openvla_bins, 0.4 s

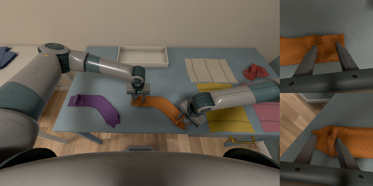R 258 175 683, 0 53 85, -56 -70 44, 50. L -9 52 760, 0 53 85, -100 -1 0, 50. Base. Head 0 58. Camera 1512, 0 -53 -85

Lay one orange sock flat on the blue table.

128 110 98 128 128 128 100 128 109 98 128 128 128 100 128 128 128 128 128
